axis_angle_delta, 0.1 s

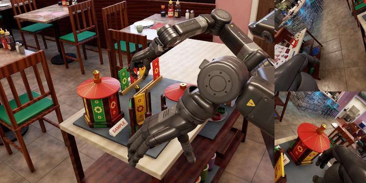R 575 -229 215, 13 1 -99, 99 -6 13, 23, tips 15 28 124, 23 65 125, 7 66 125, -10 41 65, -22 40 59. L 410 380 345, 0 0 -100, -100 0 0, 96, tips 15 12 123, 21 -106 124, 4 -106 125, -13 -107 122, -28 -104 102. Base. Camera 360 788 748, 19 -84 -51, -98 -18 -8

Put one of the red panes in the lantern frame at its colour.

right position: -0.5 -6.1 -0.6; rotation: -0.11 0.15 -0.98 4.0; gripper: 2.3; thumb: 0.0 0.0 0.0; index: 0.0 0.1 0.0; middle: 0.0 -0.1 0.0; ring: 0.0 -0.1 0.0; little: 0.1 0.0 0.0
left position: 0.0 0.0 0.0
base: 0.0 0.0 0.0
